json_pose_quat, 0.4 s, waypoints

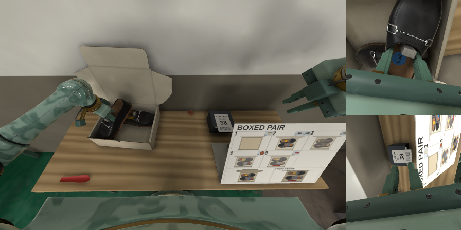R 354 -340 1128, 33 -4 -94, -94 -11 -33, 20. L 462 306 909, 16 -8 -98, 45 89 0, 39. Base. Head 0 53. Camera 136 0 1376, 60 0 -80, 0 -100 0
{"right": {"position": [0.354, -0.340, 1.128], "rotation": [0.096, -0.733, 0.659, -0.141], "gripper": 0.020}, "left": {"position": [0.462, 0.306, 0.909], "rotation": [0.088, 0.229, 0.969, -0.021], "gripper": 0.039}, "base": [0.000, 0.000, 0.000], "head": [0.000, 0.931]}

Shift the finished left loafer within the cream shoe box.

{"right": {"position": [0.355, -0.340, 1.128]}, "left": {"position": [0.456, 0.290, 0.913], "rotation": [0.076, 0.385, 0.919, -0.041], "gripper": 0.060}}
